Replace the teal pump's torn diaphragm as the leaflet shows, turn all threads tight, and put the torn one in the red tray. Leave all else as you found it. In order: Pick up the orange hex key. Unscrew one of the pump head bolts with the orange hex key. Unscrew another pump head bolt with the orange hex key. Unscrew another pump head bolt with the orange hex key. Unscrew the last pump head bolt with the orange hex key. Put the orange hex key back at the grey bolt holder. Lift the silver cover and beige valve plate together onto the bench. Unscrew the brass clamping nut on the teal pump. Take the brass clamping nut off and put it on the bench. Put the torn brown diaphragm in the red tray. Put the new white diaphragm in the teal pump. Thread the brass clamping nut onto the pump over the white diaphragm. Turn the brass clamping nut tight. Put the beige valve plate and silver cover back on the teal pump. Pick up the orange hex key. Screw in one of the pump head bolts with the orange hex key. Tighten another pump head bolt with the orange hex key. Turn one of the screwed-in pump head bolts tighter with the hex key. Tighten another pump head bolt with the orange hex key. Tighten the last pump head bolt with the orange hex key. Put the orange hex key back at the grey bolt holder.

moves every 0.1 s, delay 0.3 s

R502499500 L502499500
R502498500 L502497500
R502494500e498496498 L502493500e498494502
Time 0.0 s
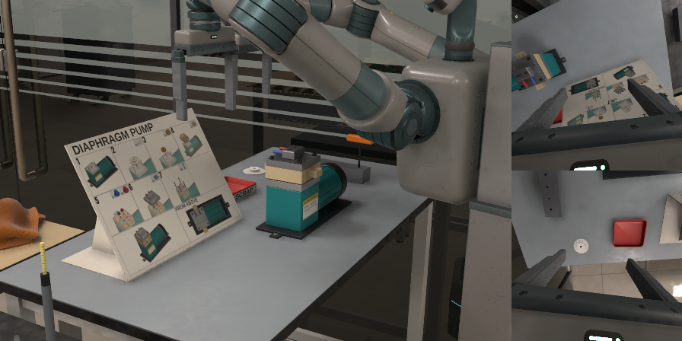C516 R495592747500600500431500427128e578538764 L475576619500600500432500427128e507518540

R501488500e498490498 L501487500e498488502
R501480500e498482499 L501481500e498481502
R502474500e498477498 L502475500e498475502
R502468500e498473498 L502469500e500471502
R502466500e498471497 L502465500e500469503
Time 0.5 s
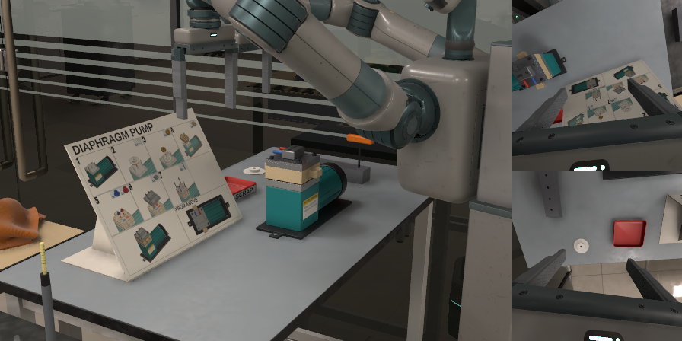C516 R495590747500600500431500427128e578535764 L475573619500600500432500427128e507515540

R502467500e498472497 L502466500e500470502
R502469499e498473498 L502469500e499471502
R502471500e498473498 L502471500e499471502
R501471500e498473498 L501470500e499471502
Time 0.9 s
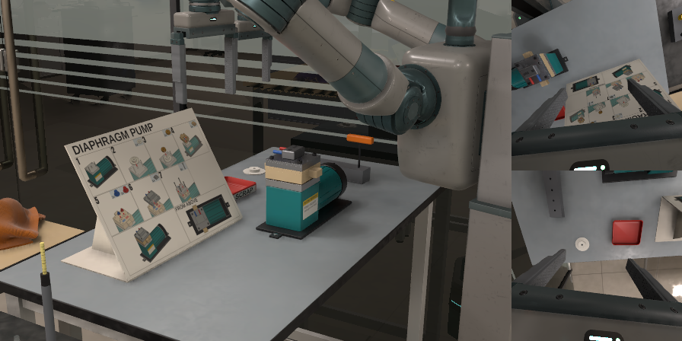C516 R495580747500600500431500427128e578526764 L475564619500600500432500427128e507505540

R501472500e498474498 L501471500e498472502
R502471500e498474498 L502470500e498472502
R502472500e498474499 L502472500e498473502
R502472500e498474499 L502473500e498473501
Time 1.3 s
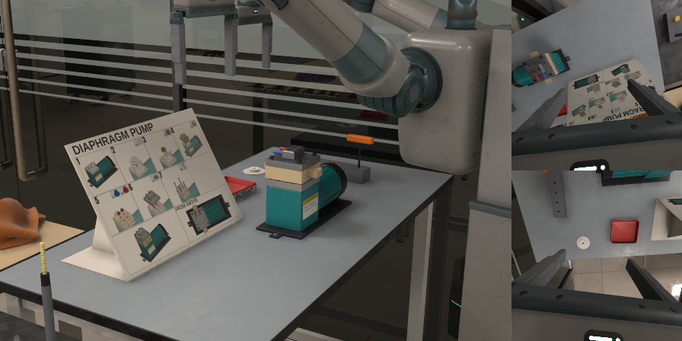C516 R495571747500600500431500427128e578517764 L475555619500600500432500427128e507496540

R502472500e498474499 L502472500e498472501
R502471500e498473499 L502471500e498471502
R502469500e498472498 L502469500e499470502
R502470500e498473498 L502470500e499471502
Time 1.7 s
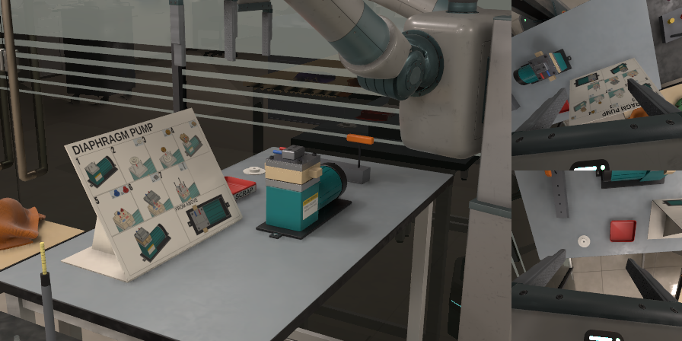C516 R495562747500600500431500427128e578508764 L475546619500600500432500427128e507488540

R502471500e498474498 L502471500e499472502
R502472500e497475498 L502472500e498473502
R502472500e497474498 L501472500e498473502
R502473500e498475499 L501473500e498473502
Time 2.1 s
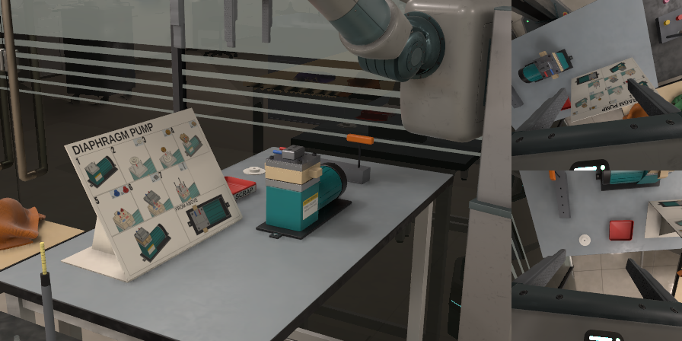C516 R495553747500600500431500427128e578499764 L475537619500600500432500427128e507479540

R502474500e498475499 L502473500e498473501
R502477500e498476500 L502476500e497474501
R502482500e498481500 L502481500e497479501
R502488500e498488500 L502488500e497486501
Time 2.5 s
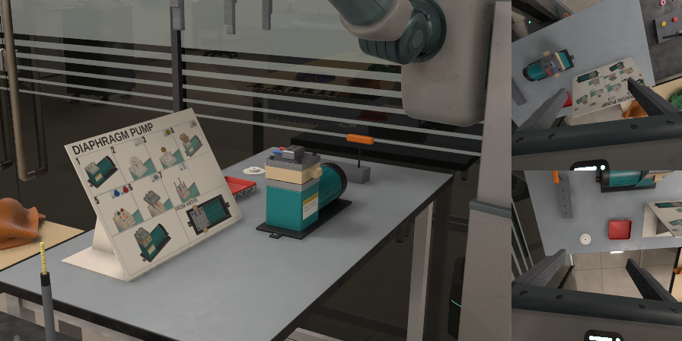C516 R495545747500600500431500427128e578491764 L475528619500600500432500427128e507470540

hold
hold
hold
hold
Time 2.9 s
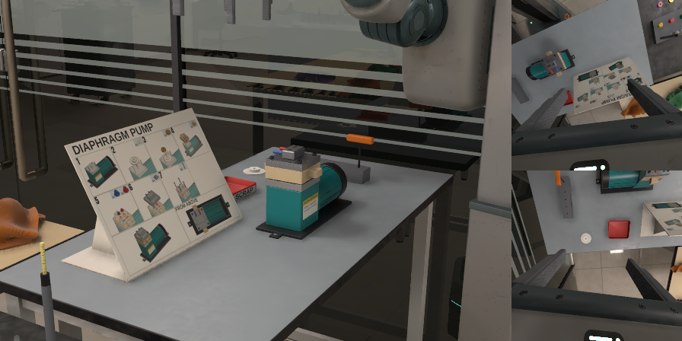C516 R495540747500600500431500427128e578486764 L475523619500600500432500427128e507465540

hold
B498503504
B492511513
B484521526
B477530538
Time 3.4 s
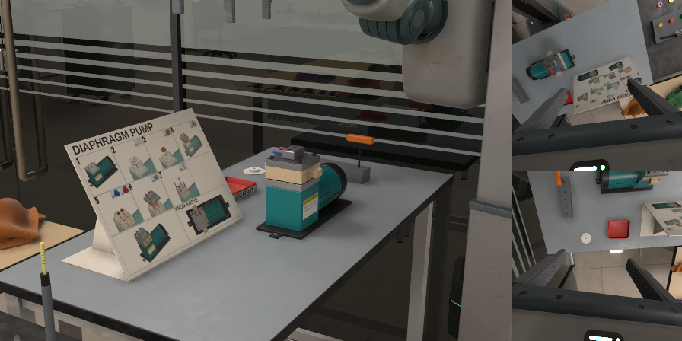C516 R495539747500600500431500427128e577485764 L475523619500600500432500427128e507465539

B470538548
B465545557
R501499497 B460549563
B458552567
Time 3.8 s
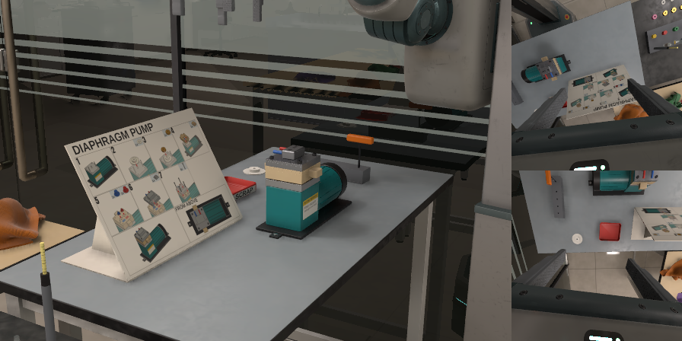C516 R486539725500600500438500422128e564485745 L476523596500600499438500421128e517465513

B457552568
B458551567
B460548564
B465545558
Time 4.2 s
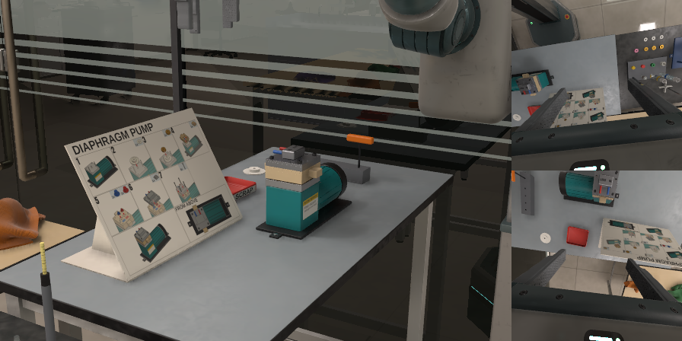C516 R471539670500600500453501412128e544485704 L485523542500600500453500411128e541465469

B470538549
B477530539
B484521527
B492511515
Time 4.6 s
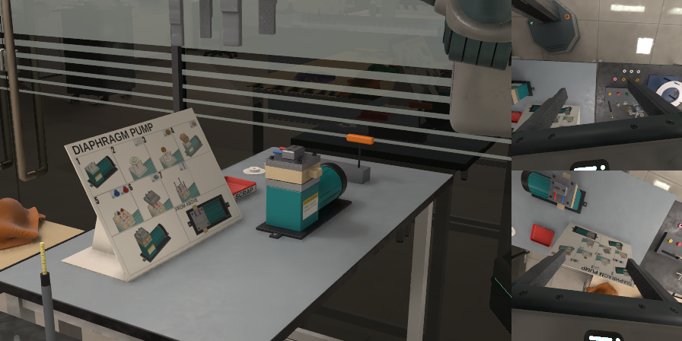C516 R467539618500600501470501405128e533486667 L504523494500600501470501405128e569464435

hold
hold
hold
hold
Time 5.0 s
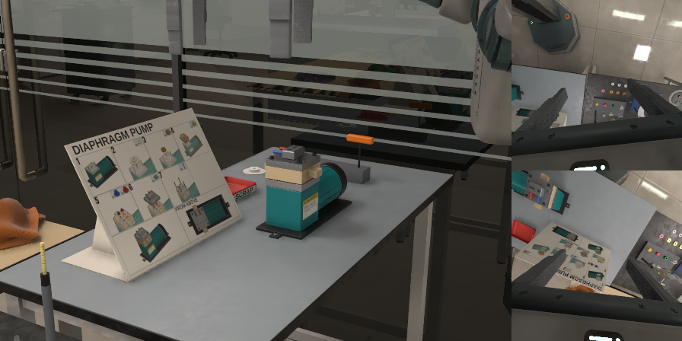C516 R468539598500600501476501403128e531486655 L513523476500600501476501403128e579464425

hold
hold
hold
hold
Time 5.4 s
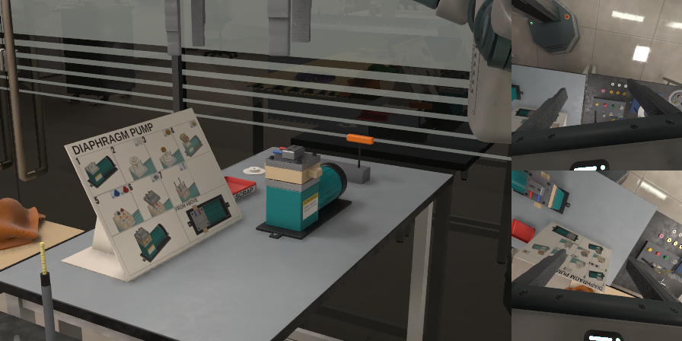C516 R467539600500600500476500403128e531485655 L512523478500600500476500403128e579465425

R503501506500501500482
R514508518500508500500
R527516532500515500500
R537522546500522500500
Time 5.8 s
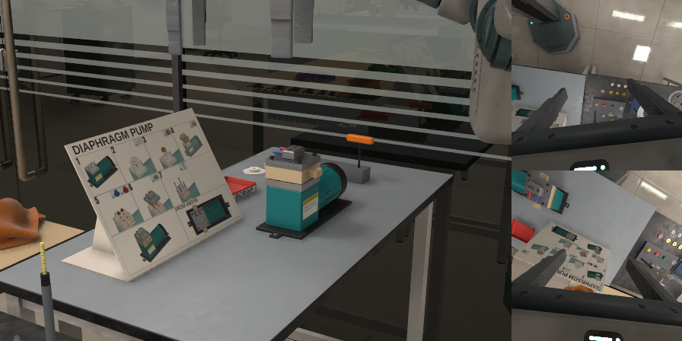C516 R468539599500600500476500403128e531486655 L513523477500600500476500403128e579464425

R542525553500524500500
R543526555499526500500
R543527555499526500500e531509561
R542527554499526500500
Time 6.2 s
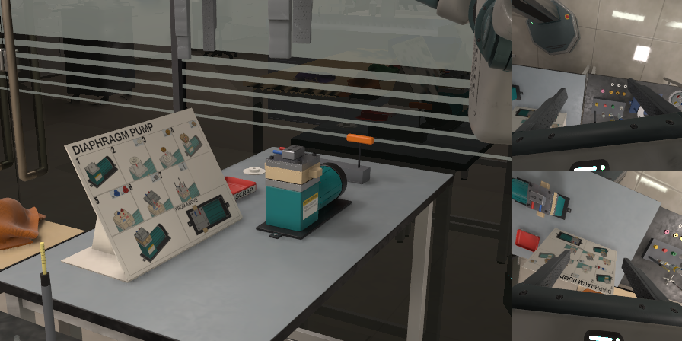C516 R475544608500600501461501408110e536487671 L513523477500600500476500403128e579465425

R542527554500525499500
R543526554500525499500
R543527554500526499500
R543527555500526499500e543513548
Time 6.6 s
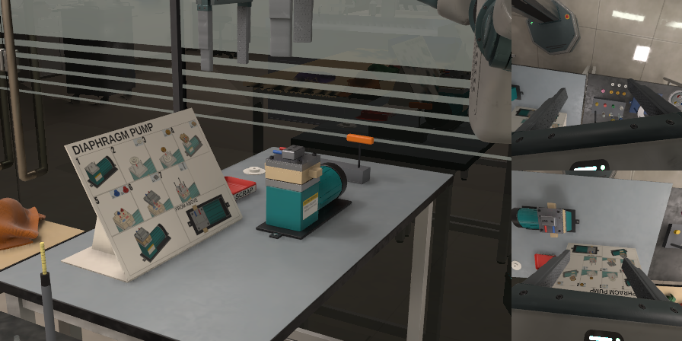C516 R488553626499600500436500423110e547490691 L513523478500600500476500403128e579465425

R542527555500526499500
R542527554500525499500
R543527554500525499500
R543527554500525500500
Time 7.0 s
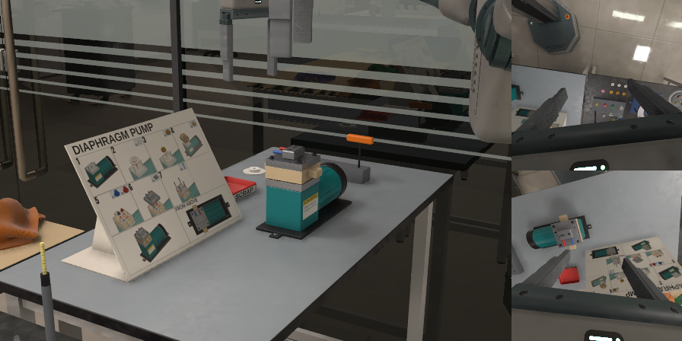C516 R501562643499600500417500444110e560494708 L513523477500600500476500403128e579465425

R542527554500525500500e554518536
R542527554500526500500e556518533
R542527554500526500500e556520529
R542527554500526500500e559521527
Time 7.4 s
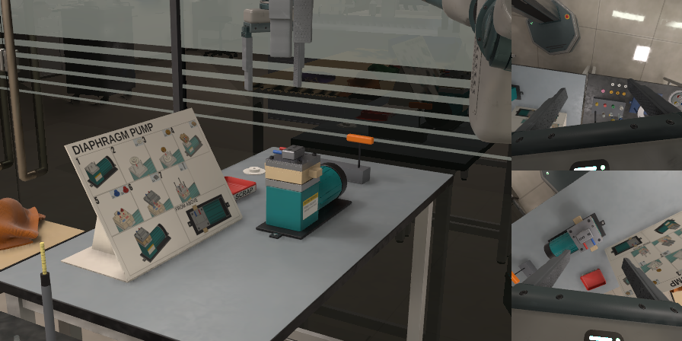C516 R514571660500600500405500469110e577501721 L513523477500600500476500403128e579465425

R542528553500525499500
R542527553500525499500
R542527553500525499500
R542527554501525500500
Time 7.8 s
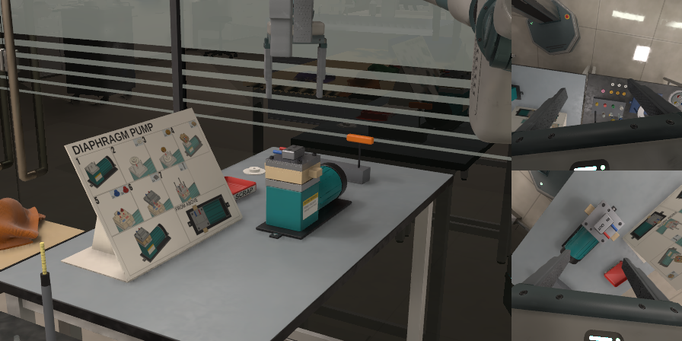C516 R526580678499600500400499497110e596507731 L513523478500600500476500403128e579465425

R542527554501526500500
R542527553501526500500
R542527553500526500500
R542527553500525500500
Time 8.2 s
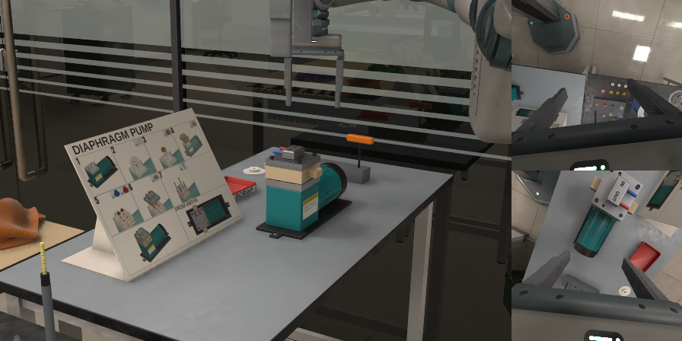C516 R539589695500600500403500525110e616515736 L513523478500600500476500403128e579465425

R542527554501525500500
R542527554501525500500
R542527553501525500500
R542527553501526500500
